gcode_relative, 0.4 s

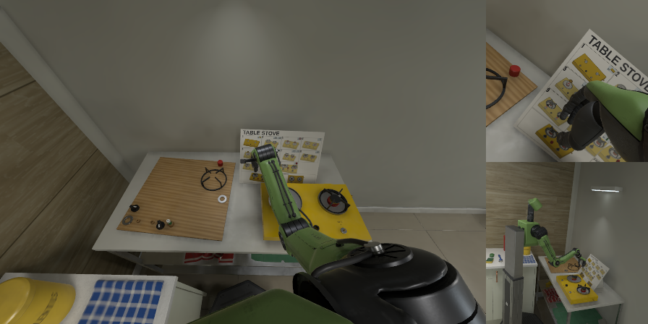R 603 -245 995, 0 0 -100, 96 -27 0, 21, tips 15 29 125, 24 64 126, 6 65 125, -10 40 66. Base. Head -18 48. Camera 125 -25 1614, 64 -21 -74, -31 -95 0

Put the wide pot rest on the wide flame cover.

G91 G1 X44.9 Y80.8 Z-0.5 A0.4 B0.1 C13.8 S21.3
